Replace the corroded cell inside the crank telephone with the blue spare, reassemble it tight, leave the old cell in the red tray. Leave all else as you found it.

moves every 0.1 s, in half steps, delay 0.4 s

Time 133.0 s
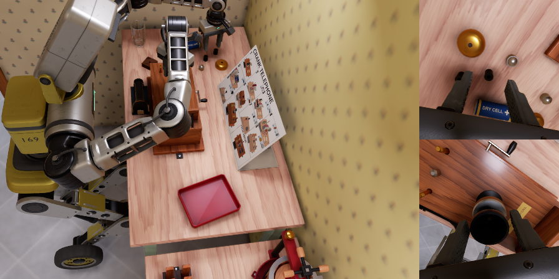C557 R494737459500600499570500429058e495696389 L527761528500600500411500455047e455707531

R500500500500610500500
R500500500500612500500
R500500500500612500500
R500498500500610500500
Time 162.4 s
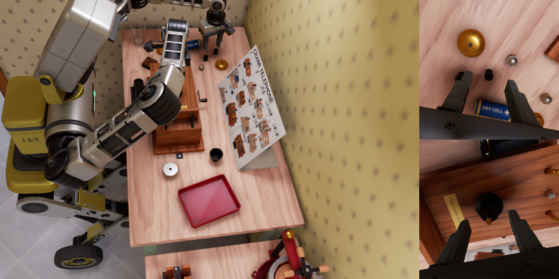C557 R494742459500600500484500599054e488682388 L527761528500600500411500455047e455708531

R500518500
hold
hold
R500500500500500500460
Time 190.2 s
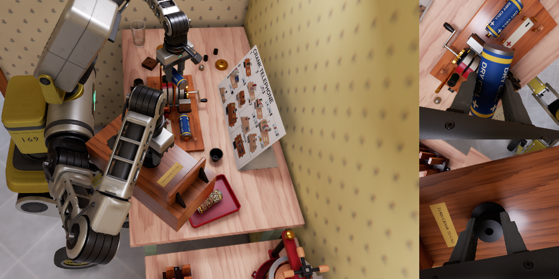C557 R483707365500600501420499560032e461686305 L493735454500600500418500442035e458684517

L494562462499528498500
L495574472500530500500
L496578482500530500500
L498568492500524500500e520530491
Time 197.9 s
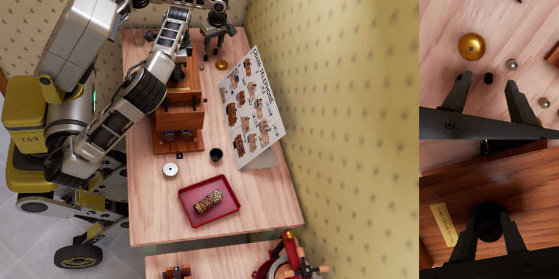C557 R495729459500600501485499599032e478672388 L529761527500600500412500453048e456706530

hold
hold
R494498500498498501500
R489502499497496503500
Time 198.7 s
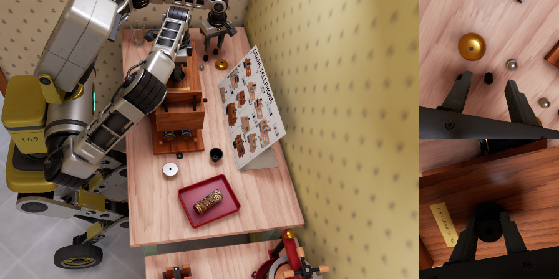C557 R494730459500600500484500599032e478672389 L529761527500600500412500453048e456706530

R498518501
R499514498
R499506498
R499500498
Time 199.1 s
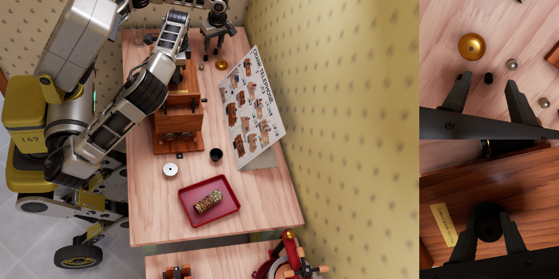C557 R494734459499600500483500599032e479673389 L529761527500600500412500453048e456706530

hold
R500494500
hold
hold
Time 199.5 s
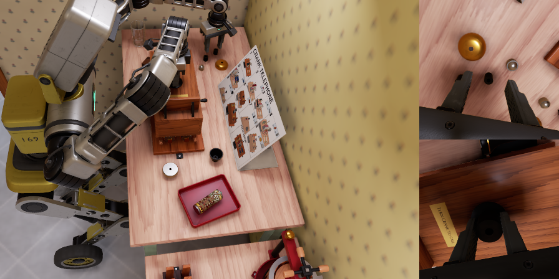C557 R494738459499600500483500599032e480674389 L529761527500600500412500453048e456706530

R497508499
R497526499
R499534498
R500532500
R498524501
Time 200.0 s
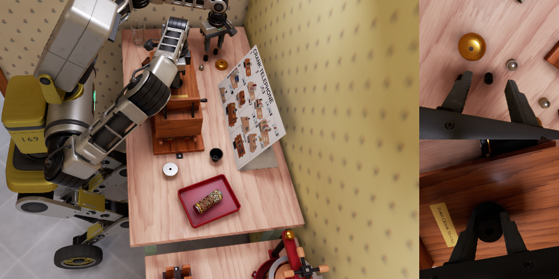C557 R494739459499600500483500599032e481675389 L529761527500600500412500453048e456706530

R498514501
R499510498e497500503
R499510498e497500503
R499508498e501502502
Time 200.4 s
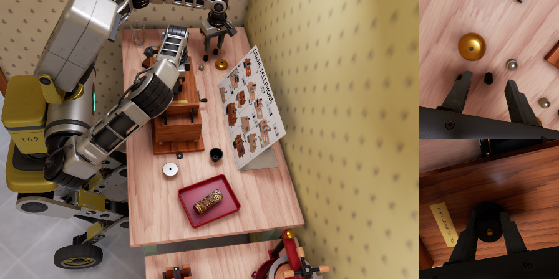C557 R494747459499600500483500599032e482677390 L529761527500600500412500453048e456706530

R498508501e503504501
Re503502501
R497496499
hold
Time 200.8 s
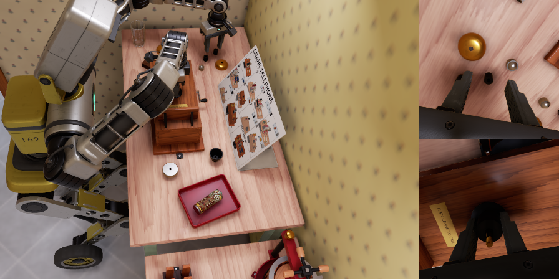C557 R494751459500600499482500598032e482678390 L529761527500600500412500453048e456707530

hold
R497502499500500500516 L492516507500488500490
R497498499 L486534515500476500500
R499476498 L480550523500468500500
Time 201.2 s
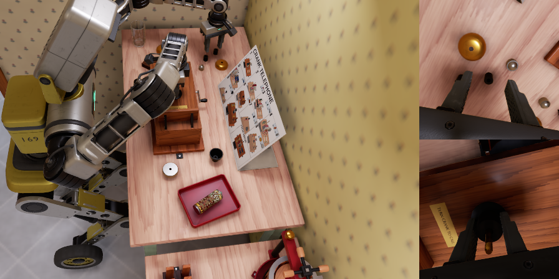C557 R494753459499600500482500598032e483678391 L529761527500600500412500453048e456706530

R501450497500500500527 L479558526500464500500
R500430494500492500500 L482550523500468500500
R499424485500482500500 L486534515500476500500
R502434468500478500500 L494516506e492498502
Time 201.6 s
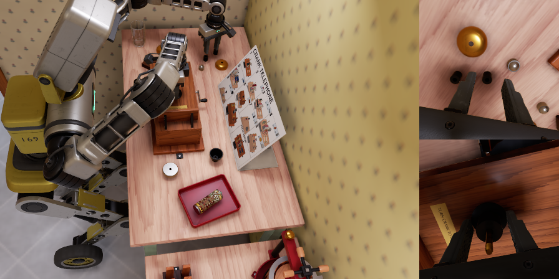C557 R493751459499600500482500598048e482678390 L526767530500600500420500440038e454709533

R504448446500476500500
R504466423500472500500e504476423
R505482406500468500500e507480405 L500498500500500500500
R507498397500466500500
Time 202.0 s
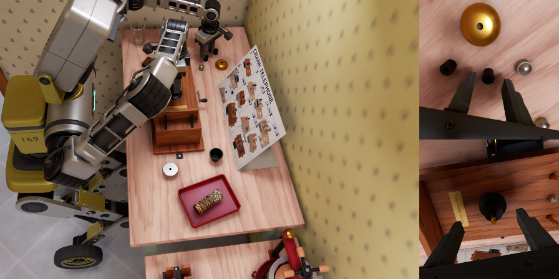C557 R494735455500600500472500596075e481673385 L523776533500600500432500427038e451712535

R505508393500464500500
R505518393500464500500
R505524393498464501500
R507532397498466501500
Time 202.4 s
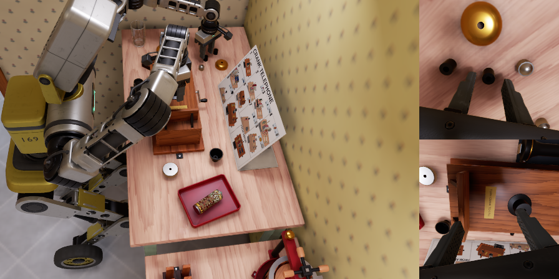C557 R495731436500600500451500587075e482669365 L523776533500600500432500427038e451711535

R504540402500466500500e493532406
R504550415500468500500
R504556434498470501500
R502556460498476501500 L500502500
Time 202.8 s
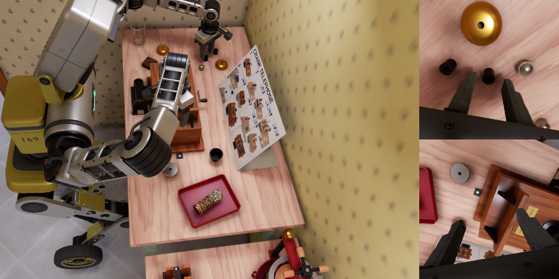C557 R496736413500600500429500571075e484675342 L523776533500600500432500427038e451711535

R500546479500482500500
R500526494
hold
R500500500
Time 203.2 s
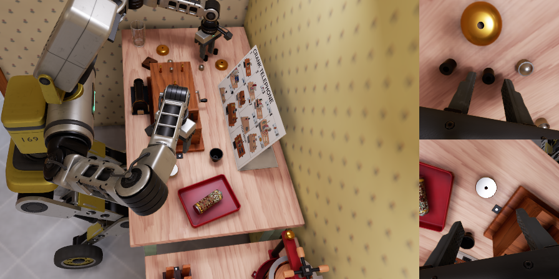C557 R497748399500600500415499553075e483683328 L523776533500600500432500427038e451711535

hold
L500502500
L501512502
L501524502
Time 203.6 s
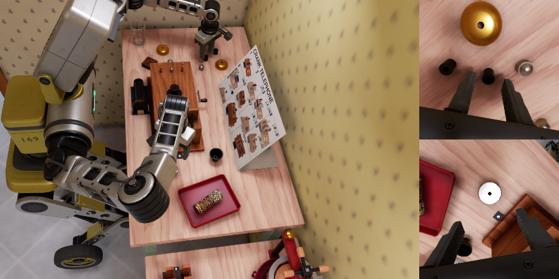C557 R497751397500600501413499550075e484685327 L523776533500600500432500427038e451711535

L501530502
L500526500
L500518500
L502510499
hold
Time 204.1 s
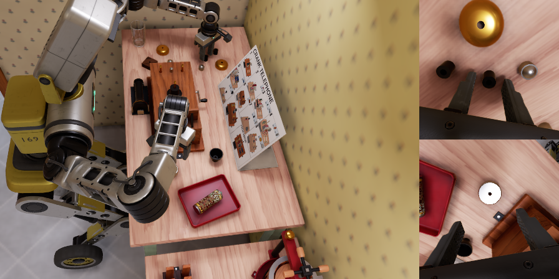C557 R497751397500600501413499550075e484685327 L523780534500600500432500427038e452713535

hold
L500500500500500500462
hold
hold
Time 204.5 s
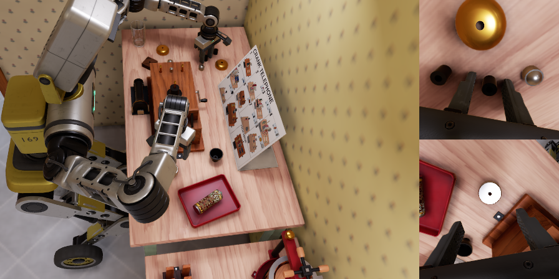C557 R497751398500600501413499550075e484684327 L523783534500600500432500427038e452714535

hold
hold
hold
L500474500500498500500
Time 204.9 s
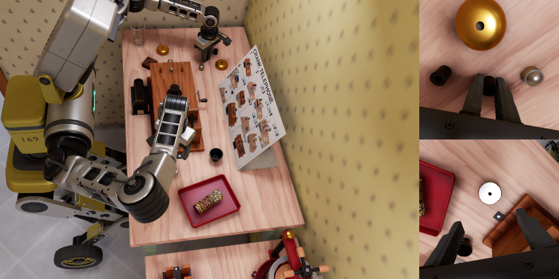C557 R497751398500600501413499550075e484684327 L523783534500600500432500427016e452714535

L497446499
L491420492500494500500
L484408482500490500500
L471410467500488500500
L457424453500488500500e466468511
L447442439500488500500e460472513
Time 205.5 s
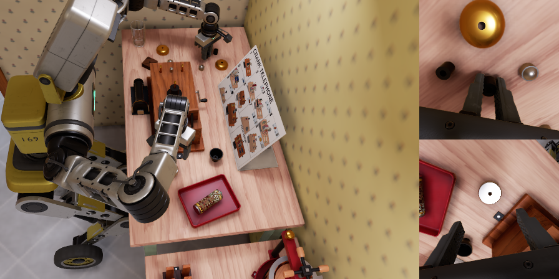C557 R497751398500600501413499550075e484684327 L523775533500600500433500426016e450711535

L437454430499488503500
L432462425499488503500
L431464424498488501500
L431466424498488501500
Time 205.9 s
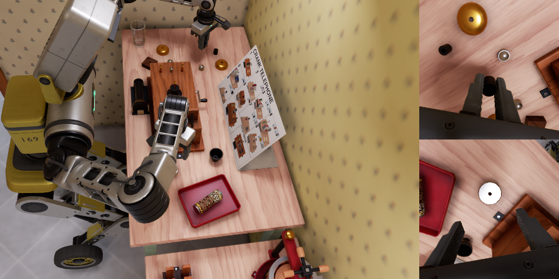C557 R497751398500600501413499550075e484685327 L516757525501600500440501420016e443704538

L431466424499488503500
L432468421499488503500e485480499
L432470421498488501500e488476495
L436478426498488501500
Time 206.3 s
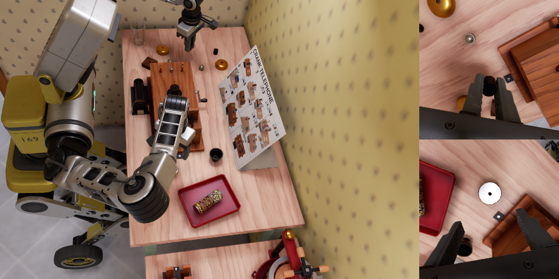C557 R497751398500600501413499550075e484685327 L501748509501600500447501415016e436703540

L444490436499490503500
L463506457499494503500
L482518476
L492516490498498501500
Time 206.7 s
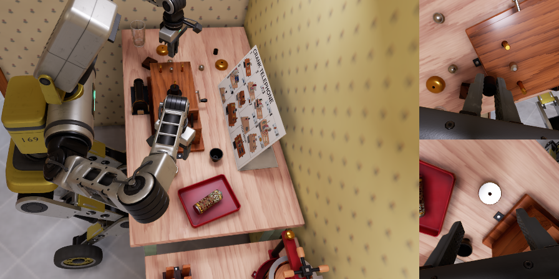C557 R497751397500600501413499550075e484685327 L487742493501600500455501410016e433698540

hold
L500502500
hold
hold
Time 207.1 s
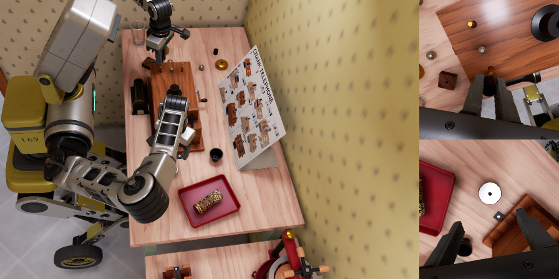C557 R497751398500600501413499550075e484685327 L480743485500600500459500409016e433698539

hold
L502506499492500502500
L502510499487500506500
L503514501491500505500
L500514500496500501500
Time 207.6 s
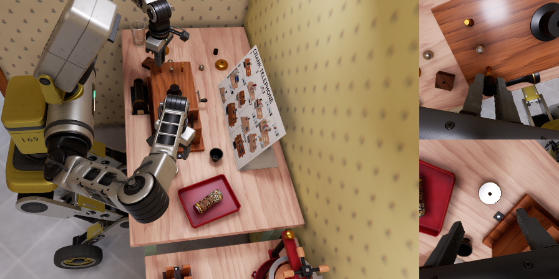C557 R497751398500600501413499550075e484685327 L479744485500600500460500409016e433698539

L500514500
L501514502
L501512504
L501512502
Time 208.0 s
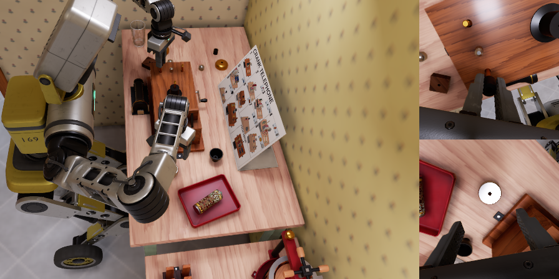C557 R497751398500600501413499550075e484685327 L480746485497600494460493409016e433701541

L500512500506500498500
L500510500511500496500
hold
hold
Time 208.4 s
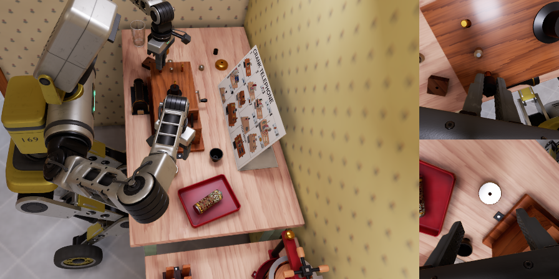C557 R497751397500600501413499550075e484685327 L480749485498600493460493409016e432702541

hold
L500508500501500497500
L502516499503500497500
L500520500
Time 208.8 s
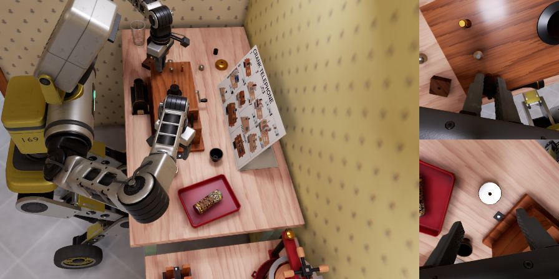C557 R497751398500600501413499550075e484685327 L480750485499600498460498409016e434701540

L500518500
L500514500
hold
L500502500
L500502500
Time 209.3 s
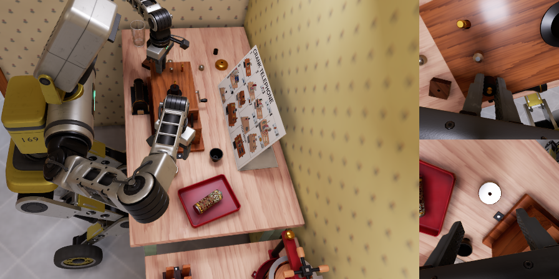C557 R497751398500600501413499550075e484685327 L480753485500600500459500409016e434702541

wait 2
L500502500501500502517
hold
L500502500500500500500
hold
L500488500e496490499
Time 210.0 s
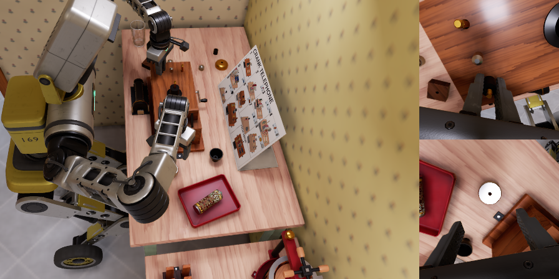C557 R497751398500600501413499550075e484685327 L480755485500600500460500409016e434702541

L500462500e496480495
L504446505500500500504
L513450513500498500500
L526466527500494500500
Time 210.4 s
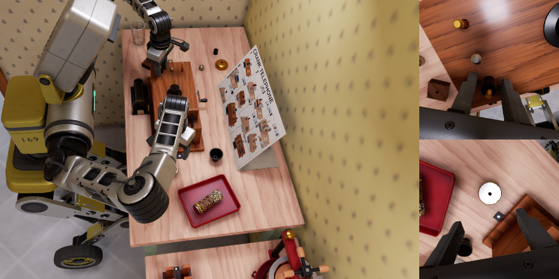C557 R497751398500600501413499550075e484685327 L480755484500600500460500409033e434702540

L541484543500492500500
L555502560500492500500
L566516573500490500500
L570526580502488499500e512508498
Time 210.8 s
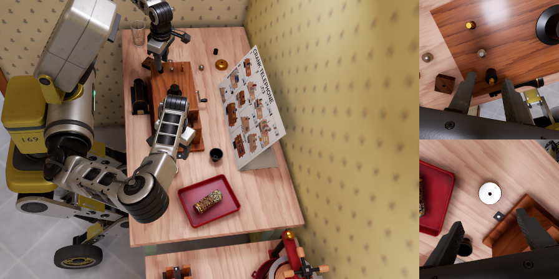C557 R497751398500600501413499550075e484685327 L482745487500600500461500408037e433699540

L572534580502488499500
L572536580502488499500
L572540580500488500500
L571542578501490497500
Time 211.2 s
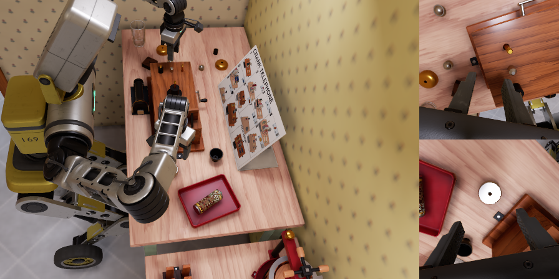C557 R497751398500600501413499550075e484685327 L494746500500600499467499405037e435701540

L571544576501490497500
L571544576502488499500e551510477
L571546576502488499500e558512471
L568548573501488497500e563522467
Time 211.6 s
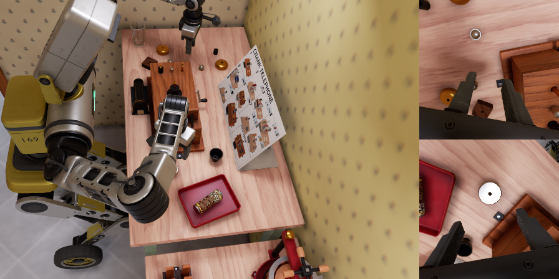C557 R497751398500600501413500550075e484685327 L509754518499600499476499403037e442704538

L564554568501490497500e567532459
L553556554501492497500
L534552533501492497500
L518538517
